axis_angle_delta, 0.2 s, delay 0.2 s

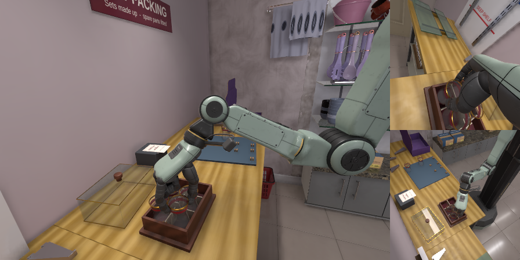R 549 264 103, -1 0 -100, 65 76 -1, 28, tips 18 23 149, 20 87 150, 8 54 76, -13 52 67. Camera 309 581 441, 45 -83 -33, -88 -46 -6

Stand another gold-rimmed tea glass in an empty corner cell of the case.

position: 0.0 0.0 -1.3; rotation: 0.13 -0.99 -0.06 0.2; gripper: 1.4; thumb: 0.0 0.1 0.0; index: 0.0 -0.1 0.0; middle: 0.0 -0.1 0.1; ring: 0.0 0.0 0.0
